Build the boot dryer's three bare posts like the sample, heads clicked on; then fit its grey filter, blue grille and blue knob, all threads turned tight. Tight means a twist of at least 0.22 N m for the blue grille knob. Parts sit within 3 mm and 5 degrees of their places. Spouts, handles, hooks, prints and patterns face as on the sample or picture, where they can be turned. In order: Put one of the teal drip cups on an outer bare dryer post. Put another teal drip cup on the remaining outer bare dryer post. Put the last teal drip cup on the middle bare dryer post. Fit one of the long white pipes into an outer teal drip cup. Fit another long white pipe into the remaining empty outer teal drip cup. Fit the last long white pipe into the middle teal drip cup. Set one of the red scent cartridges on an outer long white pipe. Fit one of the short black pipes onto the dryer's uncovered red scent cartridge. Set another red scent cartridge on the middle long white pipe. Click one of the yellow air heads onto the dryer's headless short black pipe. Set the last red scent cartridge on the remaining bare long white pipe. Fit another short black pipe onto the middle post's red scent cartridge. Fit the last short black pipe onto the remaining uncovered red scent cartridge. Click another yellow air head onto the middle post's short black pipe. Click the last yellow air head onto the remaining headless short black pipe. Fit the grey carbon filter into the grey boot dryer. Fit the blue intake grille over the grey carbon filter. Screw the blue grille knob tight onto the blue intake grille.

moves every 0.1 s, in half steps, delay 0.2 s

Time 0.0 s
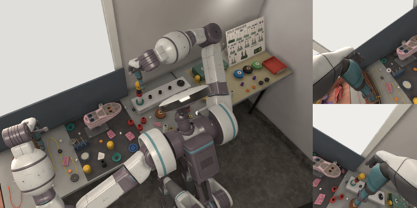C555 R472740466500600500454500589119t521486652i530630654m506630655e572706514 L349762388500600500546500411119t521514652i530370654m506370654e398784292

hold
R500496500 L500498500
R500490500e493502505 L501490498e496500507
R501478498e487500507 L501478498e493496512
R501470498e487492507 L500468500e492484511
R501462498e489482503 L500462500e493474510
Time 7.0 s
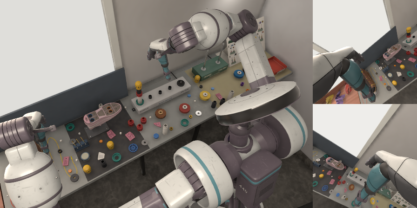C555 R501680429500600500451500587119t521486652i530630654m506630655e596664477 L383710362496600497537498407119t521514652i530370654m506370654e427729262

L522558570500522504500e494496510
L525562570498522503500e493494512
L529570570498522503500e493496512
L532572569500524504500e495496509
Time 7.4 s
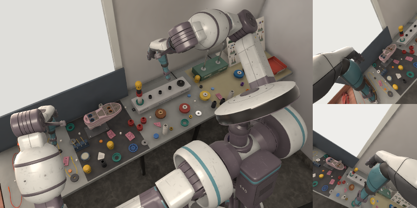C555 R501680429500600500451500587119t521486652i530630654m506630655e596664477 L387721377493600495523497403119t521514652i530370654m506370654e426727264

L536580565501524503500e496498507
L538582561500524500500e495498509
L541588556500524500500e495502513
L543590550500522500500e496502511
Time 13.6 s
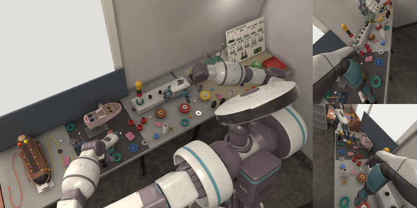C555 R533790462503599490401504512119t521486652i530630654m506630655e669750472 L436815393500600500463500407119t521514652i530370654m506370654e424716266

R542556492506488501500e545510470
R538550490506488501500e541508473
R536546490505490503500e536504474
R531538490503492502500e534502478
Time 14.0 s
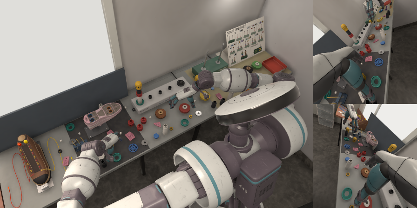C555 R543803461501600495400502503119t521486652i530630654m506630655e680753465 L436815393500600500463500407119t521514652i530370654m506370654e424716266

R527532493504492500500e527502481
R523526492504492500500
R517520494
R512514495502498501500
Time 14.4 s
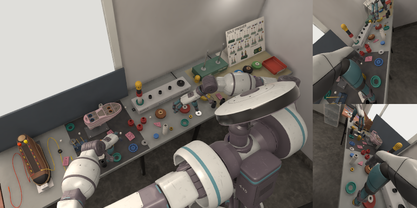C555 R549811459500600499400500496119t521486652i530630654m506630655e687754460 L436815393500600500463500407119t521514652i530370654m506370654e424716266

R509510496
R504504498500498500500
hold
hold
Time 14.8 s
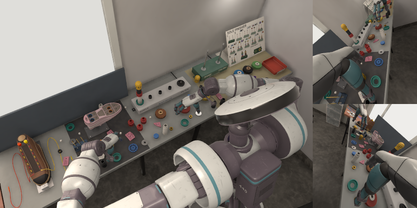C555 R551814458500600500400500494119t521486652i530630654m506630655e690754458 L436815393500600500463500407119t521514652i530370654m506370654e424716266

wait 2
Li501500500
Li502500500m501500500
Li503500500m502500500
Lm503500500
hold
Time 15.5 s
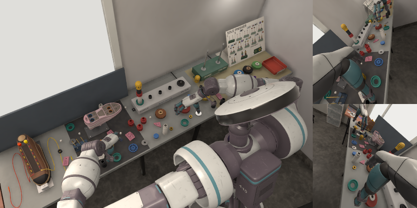C555 R551814458500600500400500494119t521486652i530630654m506630655e690754458 L436815393500600500463500407119t521514652i531371654m506370654e424716266

hold
Li501500500
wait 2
Ri501500500
Ri502500500m501500500
Ri503500500m502500500
Rm503500500
hold
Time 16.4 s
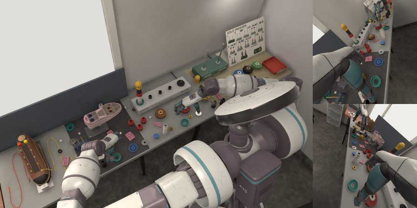C555 R551814458500600500400500494119t521486652i531629654m506630655e690754458 L436815393500600500463500407119t521514652i534371654m509370654e424716266

hold
Ri501500500
hold
R502504501t500502501i500495501m500498500 L500506500t500498501i500505501m500502500
R502520501t500505501i500491501m500494500 L500520500t500495501i500509501m500506500
R500540500t500509501i500489500m500491500 L500540500498502499500t500491501i500511500m500509500
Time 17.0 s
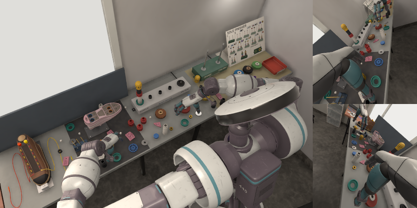C555 R551814458500600500400500494119t521486652i534629654m509630655e690754458 L436815393500600500463500407119t521514652i534371654m509370654e424716266

R500562500t500511501i500490500m500489500 L500562500t500489501i500510500m500511500
R499572502t500511501i500490500m500489500 L500572500t500489501i500510500m500511500
R500564500i500490500m500489500 L498564499i500510500m500511500e497530517
R500544500i500495500m500489500 L500542500i500505500m500511500
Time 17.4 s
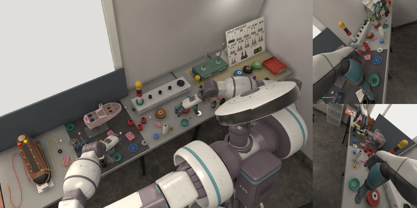C555 R551821459500600500400500494105t521494653i533617654m509621654e690756457 L436822393500600500462500407104t521506653i534383654m509379654e423721268

R502522501t500501498i500495500m500495500 L500520500t500498498i500505500m500505500
Rt500505499i500496500m500495500 Lt500495499i500504500m500505500
Rt500508499m500496500 Lt500492499m500504500
Rt500505500i500497500 Lt500496500i500503500
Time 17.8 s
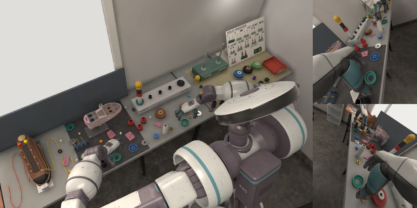C555 R551831459500600500400500494086t522502654i533608655m509608654e689760455 L436832393500600499462500407085t522498654i534392655m509392654e423726270

Rt499500500i500499500m500499500 Lt499500500i500501500m500501500
Rt500501500m500499500 Lt500498500
Rt500508500i500497500m500496500 Lt500491500i500504500m500504500
Rt501522499i500490500m500490499 L500504500t500499500i500499500m501500500
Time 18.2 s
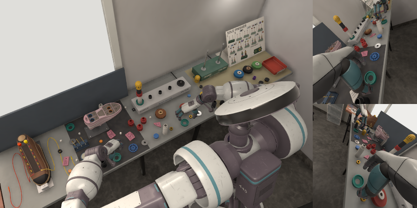C555 R551831459500600500400500494076t521508653i533604655m509605654e689760455 L436832393500600500462500407076t521492653i534396655m509395654e423726270

Rt500501500i500501500m500501500 L497516501t500499500i500499500
L496532502m500498500
L494548503
L494554503502500501500
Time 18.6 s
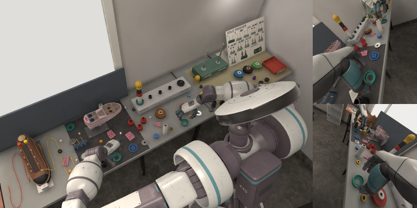C555 R551831459500600500400500494061t522519653i533600655m509601654e689760455 L436834393500600500462500407072t521488653i534396655m510396654e423727270

Rt500499500 L497546501
L500534500
L500522500
L500516500
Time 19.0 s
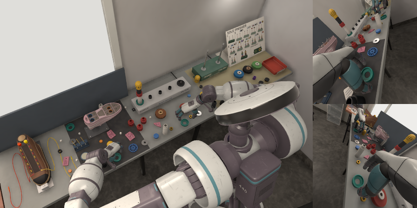C555 R551831459500600500400500494072t521512653i533604655m509605654e689760455 L435844393500600500462500407072t521488653i534396655m509395654e423733272

hold
hold
hold
L500500500t500499500i500501500m500501500
L500496500t500495500i500504500m500504500
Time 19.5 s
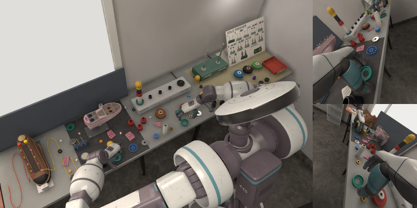C555 R551831459500600500400500494072t521512653i533604655m509605654e689760455 L435847393500600500462500407072t522488653i534396655m509395654e423735273

Li500505500m500505500
Lt500495500i500505500m500505500
Lt500496500i500505500m500505500
Lt500496500i500505500m500505500
Lt499496500i500505500m500505500
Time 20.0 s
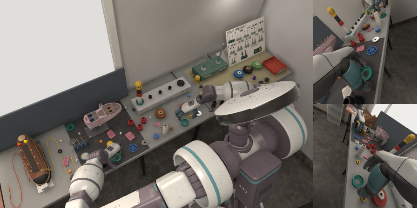C555 R551831459500600500400500494072t521512653i533604655m509605654e689760455 L435846393500600500462500407062t522483653i534401655m509400654e423735273

Lt499496500i500505500m500505500
Lt500496500i500505500m500505500
Lt500501500i500501500m500505500
Lt501492499i500503499m500503499
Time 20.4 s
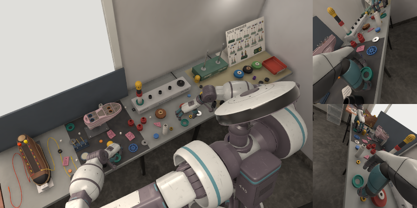C555 R551831459500600500400500494072t521512653i533604655m509605654e689760455 L435846393500600500462500407052t521480653i534407655m509406655e423735273

Lt501483497i499507499m500506498
Lt502474495i499511498m500509497
Lt502477496
Lt502476496i499513498m500512497
L500498500
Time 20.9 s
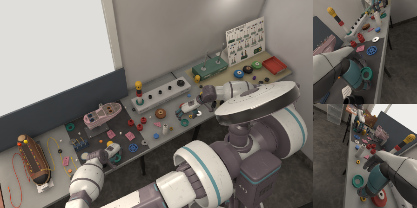C555 R551831459500600500400500494072t521512653i533604655m509605654e689760455 L435846393500600500462500407049t521477653i534408654m509408654e423735273

L500484500
L500466500t502476495
L506440506500496500500
L516422516500492500500
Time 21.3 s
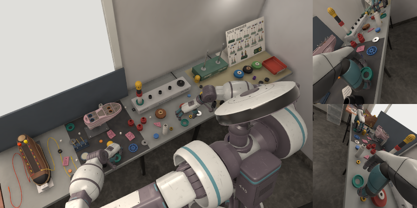C555 R551831459500600500400500494072t521512653i533604655m509605654e689760455 L435845393500600500462500407048t521477653i534409655m509408654e423734273

L535420539500486500500
L557436561498482499500
L571454578500478500500
L574466584500478500500
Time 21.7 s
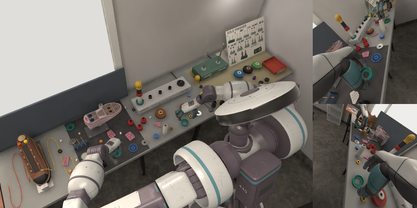C555 R551831459500600500400500494072t521512653i533604655m509605654e689760455 L438831397500600500467500405048t521477653i534409655m509408654e423728271

L577476583501478498500
L577482583501478498500
L578488584502476501500e510590579
L579490587502478501500
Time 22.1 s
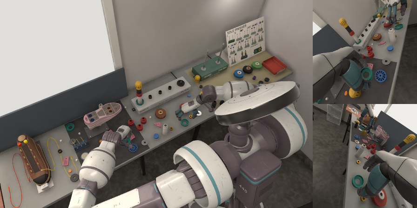C555 R551831459500600500400500494072t521512653i533604655m509605654e689760455 L453823414500600500482500402048t521477653i534409655m509408654e422741281

R500500500 L579494587500478500500
L577498586500478500500
L577498586502478501500
L576498588502478501500
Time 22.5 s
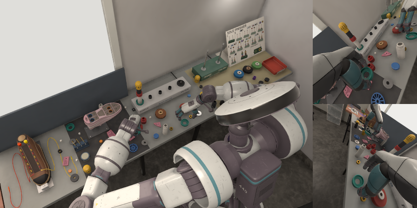C555 R551831459500600500400500494072t521512653i533604655m509605654e689760455 L469821431501600500498500400048t521477653i534409655m509408654e425760299

L574500591500478500500e549574619
L572500592500478500500
L565498595499478502500
L561500598499478502500
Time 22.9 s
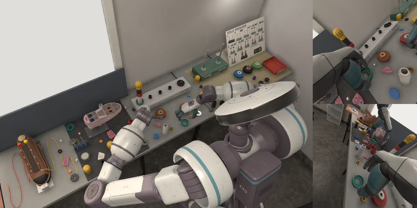C555 R551831458500600500400500494072t521512653i533604655m509605654e689760455 L485821450501600500515500401048t521477653i534409655m509408654e435778322

L553500604502480501500
L539500608502480501500t504476495e562520612
L513500609502478501500e553504604
L486500608500478500500
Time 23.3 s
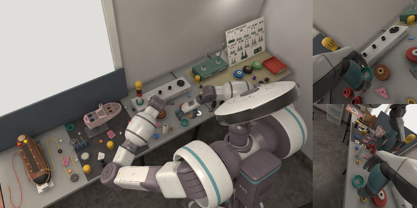C555 R551831459500600500400500494072t521512653i533604655m509605654e689760455 L497820470501600500530500405048t521477653i534409655m509408654e448789347

L463508604500480500500
L452510595502482501500
L460520569
L473524542
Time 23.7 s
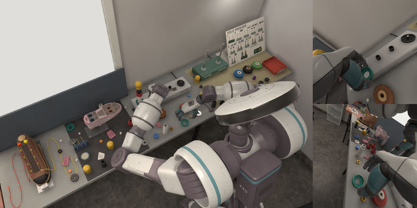C555 R551831459500600500400500494072t521512653i533604655m509605654e689760455 L497820493501600499545499411048t522477653i534409655m509408654e458788367

L485520519e500496507
L493508505502500501500
hold
hold
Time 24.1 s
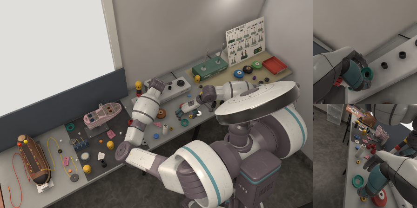C555 R551831459500600500400500494072t521512653i533604655m509605654e689760455 L491824504501600500549499413048t522477653i534409655m509408654e462787373

hold
hold
R500514500 L495506504
R497530501 L492510507
R497550501 L491516508t501476495
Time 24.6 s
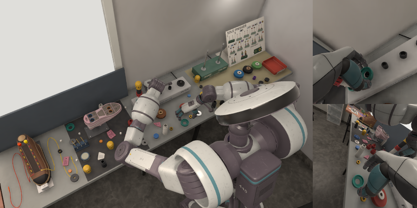C555 R551831459500600500400500494072t521512653i533604655m509605654e689760455 L491824503500600500549500413048t522477653i534409655m509408654e461787373

R497558501501502498500 L492518509
R498554499 L495524504
R500538500 L499526502
R500526500 L498528499
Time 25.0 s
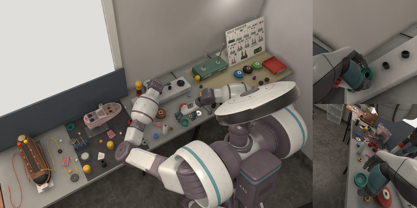C555 R551840459500600500400500494072t521512653i533604655m509605654e687764454 L489827505500600500549500413048t522477653i534409655m509408654e462787374

R500518500 L500524500
L500516500
hold
hold
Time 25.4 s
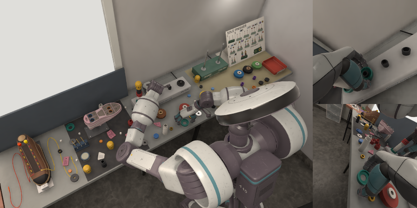C555 R551846459500600500400500495072t521512653i533604655m509604654e686767453 L489832505500600500549500413048t521477653i534409655m509408654e463789373

R500502500t500504500i500497500m500497500 Lt501488498i499506499m500506499
R500498500t500505500i500495500m500495500 L500502500t501500500i500501500m500501500
R500496500 Lt500501500i500499500m500499500
Rt500504500i500495500m500495500
Rt500504500i500495500m500495500 Lt500499500i500499500m500499500
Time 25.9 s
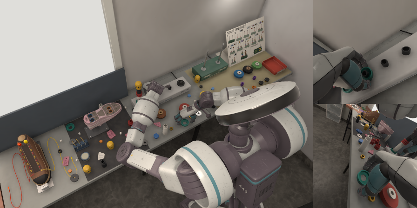C555 R551846459500600500400500495067t521514653i533602655m509602654e686767453 L489833505500600500549500413050t521479653i534409655m509408655e463789373

Rt500504500i500495500m500495500 L500496500t500501500i500499500m500499500
Rt500504500i500495500m501495500 L500482500t500504500i500494500m500495500
Rt500504500i500495500m501495500 L501462498t500507500i499491500m500491500e488486505
Rt500504500i500495500m500495500 L502434492500496500500t500505500i499493500m500494500e484480507
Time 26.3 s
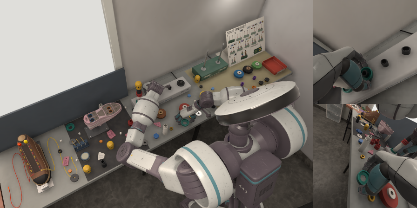C555 R551845459501600500400501495056t521519653i533596655m509596654e686767453 L489833505500600500549500413053t521480653i535407655m509406655e463789373

Rt500503500i500499500m500499500 L508414482500492500500t500502500i499497500e484480507
Rt501513498i500496499m499496499 L525418457501488498500t500499500e489492496
Rt502522496i499491498m500492497 L540436431501484498500e493508480
Rt502524495i499489498m500490497 L548464410500482500500e498524464
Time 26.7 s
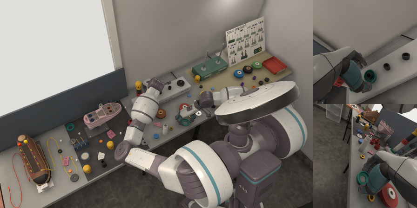C555 R551845459501600500400501495052t521520654i533592655m509592655e686767453 L489821503500600501551501414066t521486653i534399655m509399655e461786374

Rt501524496i499487498m500488497 L545482399500482500500e500530456
L526498390498482499500e493530440
R499498502 L499500389498482499500e482524427
R499484502t501524495 L471502391498482499500e470514416
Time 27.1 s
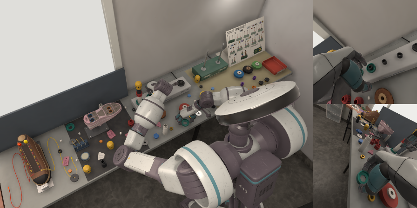C555 R551845459501600500400501495049t522523653i534592654m509592654e686767453 L498811487501600503561502421065t521485653i533399655m509399655e459790367

R500468500 L450502395498482499500e464508410
R498444503500504500500 L433502404498482499500e461500408
R497430510500512500500 L425502410500482500500e460492405
R491426527500524500500 L419502416500482500500e458486404
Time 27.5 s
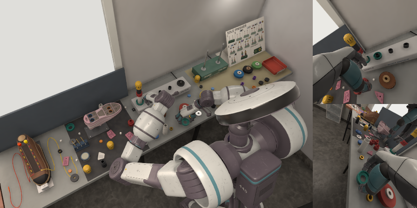C555 R551842459501600500400501495049t521522653i534592655m509591654e687765454 L494811465501600504571502429065t521485653i533399655m509399655e454793350

R485434542500532500500 L414502420500484500500e460480405
R480448558500536500500 L411502426498484499500e461476408
R475458571500538500500 L407500433500482500500e463468412
R474472577500538500500 L404500438500482500500e466464416
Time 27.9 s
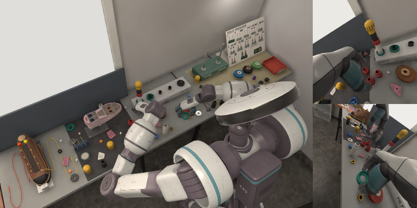C555 R549828464500600500400500510049t521523653i534592655m509591654e688762455 L478811447501600505579502438065t521485653i533399655m509399655e446791330

R471480578500538500500 L399502444500482500500e469462418
R473488579503538499500 L396502449501482498500e471460426
R472490581503538499500 L393500454501482498500e475458432
R472496581503538499500 L392500463502482501500e476458442
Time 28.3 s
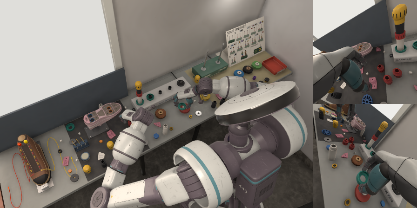C555 R544821479500600499407501536049t521523653i534592655m509591654e682765458 L458811434501600506586502449065t521485653i533399655m509399655e439784312

R471496582502538501500 L391498469502482501500
R472500581502536501500 L388500474502482501500
R472500581503536499500e443518515 L387500479501484498500
R472500581501538498500e439516518 L386500485502484501500
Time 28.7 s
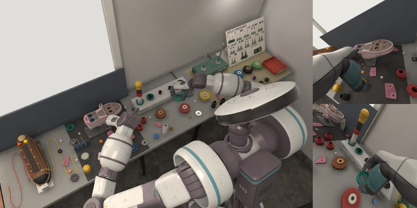C555 R538819496500600499420500560049t521523653i534592655m509591654e672769460 L435811426501600507592502460065t521485653i533399655m509399655e434775299

R472500581501538498500e435516516 L385500491502482501500
R470506580503536499500e433518512 L385502496502482501500
R471508578503530499500 L384498500503482499500
R478518561503518499500 L385500503502482501500
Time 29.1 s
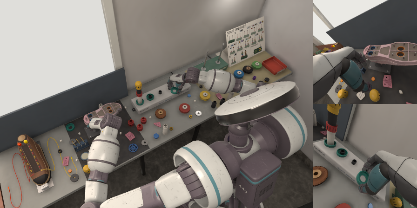C555 R533819513500600499439501579049t521523653i534592655m509591654e660773463 L411812422501600508596501472065t521485653i533399655m509399655e431770295

R486522540t503524495i498487498 L387502508502482501500e492498530
R493520519 L389500517502482501500e492500542
L389498524502482501500e494502554
L394500536503484502500
